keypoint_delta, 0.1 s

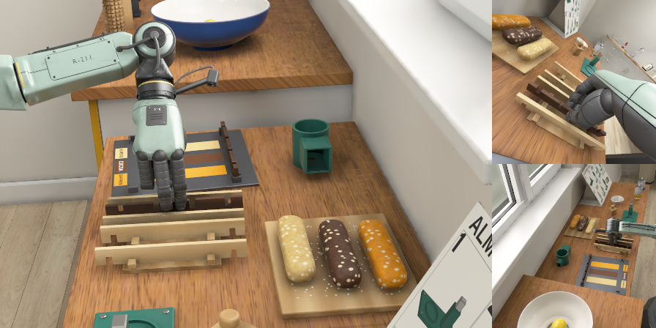R -144 587 1093, 0 100 -7, 5 -7 -100, 3, tips 20 44 149, 31 67 150, 8 67 150, -14 49 71. Camera 1433, -2 44 90, 100 4 0

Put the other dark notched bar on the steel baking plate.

R500483500500500496500501505t501511497i499495499m500495498r500500498
